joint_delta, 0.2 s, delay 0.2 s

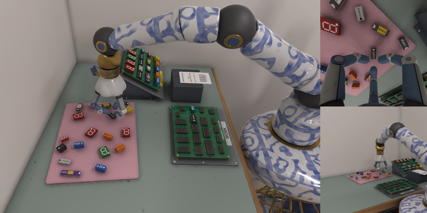R joints -10 53 -28 64 23 68 150, 649 -45 33, 0 0 -100, -97 -23 0, 23, tips 0 -19 133, 17 10 133, -17 10 133. Torso joints 483. Base. Camera 524 604 594, -3 -78 -63, -100 0 6

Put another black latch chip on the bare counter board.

R504512507514508474487501t500500500i500500500m500500500 B500500500
